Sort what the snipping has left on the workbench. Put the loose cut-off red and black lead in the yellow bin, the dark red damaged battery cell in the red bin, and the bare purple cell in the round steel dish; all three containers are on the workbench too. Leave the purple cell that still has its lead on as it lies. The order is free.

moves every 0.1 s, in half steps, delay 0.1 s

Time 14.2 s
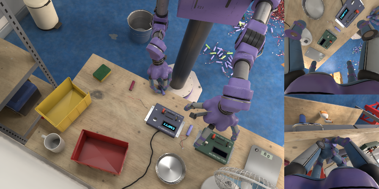C566 R543811394521588457539452421000t500518650i512500679m500477612r477503681 L580734320500600500418500557195t500610679i610500679m500390679r390500679

R494500501503508500500t500505494i501500499
R492500501504510501500r504500500
R489500501504512501500t500505496i499499499
R485500503506516502500i497498499r504501500
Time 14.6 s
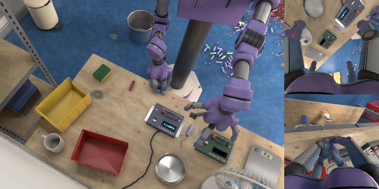C566 R542811394519589458534454418000t500518649i514501679m500476611r480503681 L580734320500600500418500557195t500610679i610500679m500390679r390500679

R482500503507518501500t500505496i495498499
R483500502507518501500t500505496i494498499r504500499
R483500502507518501500
R483502502509518502500t500505493i499501499
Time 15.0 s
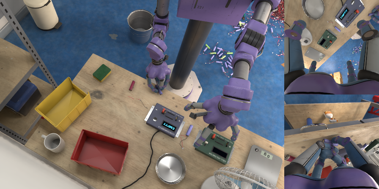C566 R538810395513591460524458413000t500518651i513499680m500477612r480505682 L580734320500600500418500557195t500610679i610500679m500390679r390500679

R480502502509518502500t500504494
R480502502507520501500t500504494i500502499
R482502503507520501500t500505494i498502498
R483500502507518501500t500505494i495501497
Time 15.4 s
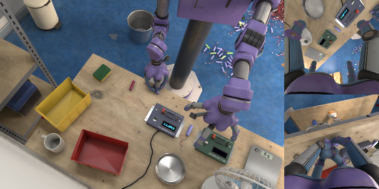C566 R534811396508593463512462408000t500518649i515501680m500476612r482506681 L580734320500600500418500557195t500610679i610500679m500390679r390500679

R483500502507518501500i492499496
R482500500509518502500t500505495i490498496
R483500502509518502500
R483502502506518502500t500505496i498500500
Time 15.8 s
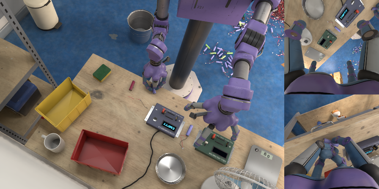C566 R531810396502595468500468405000t500518650i513500679m500476611r481506681 L580734320500600500418500557195t500610679i610500679m500390679r390500679

R482502503506518502500
R482502503507518501500t500505496i498502499
R482502500507518501500t500505495
R484502500507514501500t500505494i495501497
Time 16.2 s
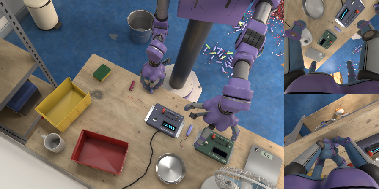C566 R527810397498596472488472405000t500518651i514500680m500477612r481506681 L580734320500600500418500557195t500610679i610500679m500390679r390500679

R489502501504512501500
R492502501504508501500
R494502501503506500500
hold
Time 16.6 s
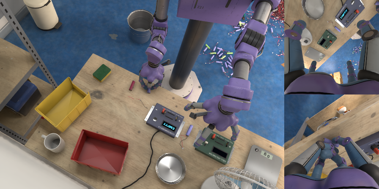C566 R525810397495597475481475405000t500518650i514501679m500477612r481506681 L580734320500600500418500557195t500610679i610500679m500390679r390500679

Rt500505494i499499500
Ri497499499
Rt500505495i496499498
Ri502499500r495500501
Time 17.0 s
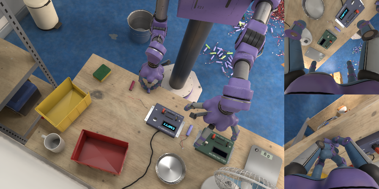C566 R524810397495597475479475405000t500518650i514500680m500476611r481506681 L580734320500600500418500557195t500610679i610500679m500390679r390500679

Rt500505496i506500501
Rt500505496r494500500
Rt500505495i506500500r494500500
Rt500505494i506500500r494499500
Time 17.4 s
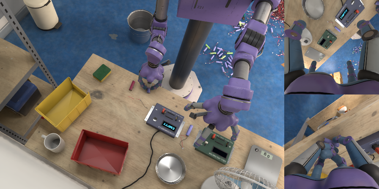C566 R524810397495597475479475405000t500518652i517500680m500477612r478506681 L580734320500600500418500557195t500610679i610500679m500390679r390500679

Rt500504494r494499500
Rt500504494i506500500r494499500
Rt500505494i506500500r494499500
Rt500505494i506500500r494499500
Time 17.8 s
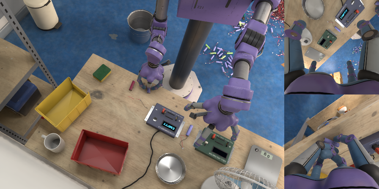C566 R524811397495597475480475405000t500518650i523500679m500476612r472505680 L580734320500600500418500557195t500610679i610500679m500390679r390500679

Ri506500500r494500500
Rt500505495i506500500r493501500
Ri507500500r491502501
Rt500505495i508500501r489501502
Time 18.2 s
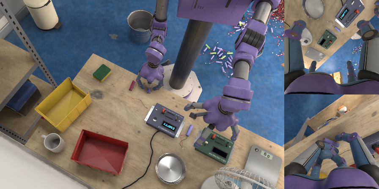C566 R524811397495597475480475405000t500518650i530500679m500476611r465506680 L580734320500600500418500557195t500610679i610500679m500390679r390500679

Rt500505496i509500501r488499503
R502494501499500502500t500505496i509500501r487497503
R500482503493500502500t500504496i509500501r487496503
R501468506487496503500t500504496i510500501r488496501
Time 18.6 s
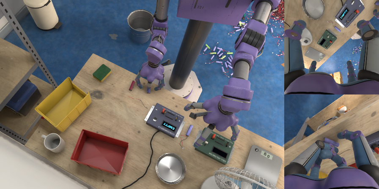C566 R525810397495597475480474406000t500518653i540500680m500476611r452505683 L580734320500600500418500557195t500610679i610500679m500390679r390500679

R496460507486486501500t500505496i507500500r495498499
R495460506487476500500t500506493i506500499r497498498
R495468503490466500500t500505493i505500499
R494478501496462499500t500505493i504500499r501499498
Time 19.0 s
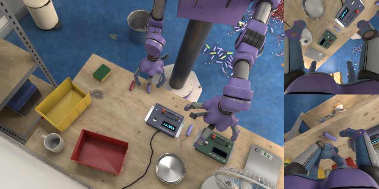C566 R524802398497594465491465407000t500518652i549500680m500476611r445501682 L580734320500600500418500557195t500610679i610500679m500390679r390500679

R493488499504460498500r502499498
R491492498510460498500t500505495r502499498
R493494496511460499500t500505496r502499498
R493494496508462499500t500505496
